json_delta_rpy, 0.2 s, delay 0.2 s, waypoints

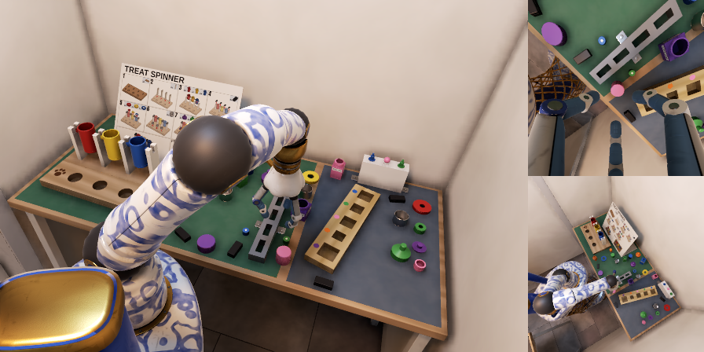R 226 -333 158, 1 0 -100, -9 -100 0, 54, tips 0 -35 147, 31 17 147, -30 17 146. Base. Camera -406 -178 838, 74 -13 -66, -13 -99 5

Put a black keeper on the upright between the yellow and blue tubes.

{"arm": {"position": {"x": -73.3, "y": -84.1, "z": -26.4}, "rotation": {"roll": -0.3, "pitch": 0.2, "yaw": -14.2}, "grip": 0.37, "thumb": {"thumb_x": 0.0, "thumb_y": -0.1, "thumb_z": 0.0}, "index": {"index_x": 0.2, "index_y": 0.0, "index_z": 0.0}, "middle": {"middle_x": 0.3, "middle_y": -0.4, "middle_z": 0.0}}, "base": {"forward": 0.0, "left": 0.1, "turn_left": 0.0}}
